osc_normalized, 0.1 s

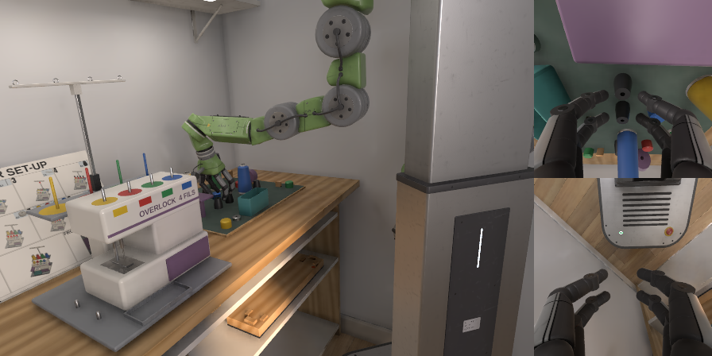R 229 -118 649, 0 0 -100, 0 100 0, 40, tips 18 -28 146, 18 28 147, -18 28 147, -18 -28 147. L 427 510 858, 20 -21 -96, 72 69 0, 40, tips 18 28 147, 18 -28 147, -18 -28 146, -18 28 147. Base. Camera -758 586 1236, 94 -20 -27, -22 -97 -7

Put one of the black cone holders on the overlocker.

[0.000, 0.000, 0.000, 0.000, 0.000, 0.000, 0.37, 0.000, 0.000, 0.000, 0.000, 0.000, 0.000, 0.000, 0.000, 0.000, 0.000, 0.000, 0.000, 0.002, -0.002, -0.029, 0.000, 0.000, 0.000, 0.37, 0.000, 0.000, 0.000, 0.000, 0.000, 0.000, 0.000, 0.000, 0.000, 0.000, 0.000, 0.000, 0.000, 0.000, 0.000]
